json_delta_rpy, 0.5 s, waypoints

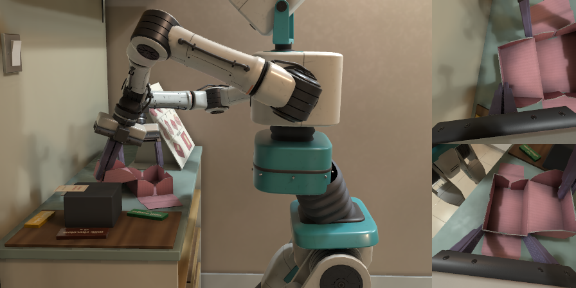R 478 -156 16, -21 41 -89, 89 46 0, 103. L 549 12 65, 41 -3 -91, -83 -43 -35, 3. Base. Camera 104 1290 412, 10 -98 -19, -99 -10 1

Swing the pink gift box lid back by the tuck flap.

{"right": {"position": {"x": 0.8, "y": 0.1, "z": -1.4}, "rotation": {"roll": 0.0, "pitch": 0.0, "yaw": -0.2}, "grip": 0.77}, "left": {"position": {"x": -5.2, "y": -2.4, "z": 61.9}, "rotation": {"roll": -6.9, "pitch": 13.3, "yaw": -1.1}, "grip": 0.00}}
